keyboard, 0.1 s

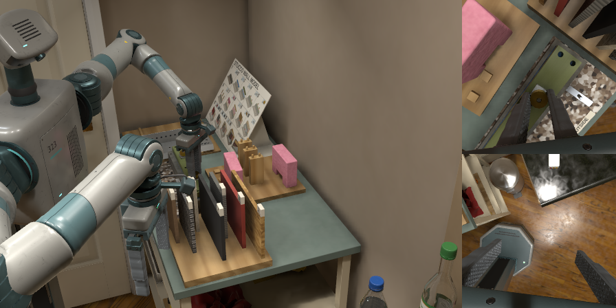R -184 766 869, 0 100 0, -19 0 -98, 128. L -163 1041 1649, 0 100 0, -47 0 -88, 29. Base. Camera 1146, -2 51 86, 100 4 0

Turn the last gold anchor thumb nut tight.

L> z10
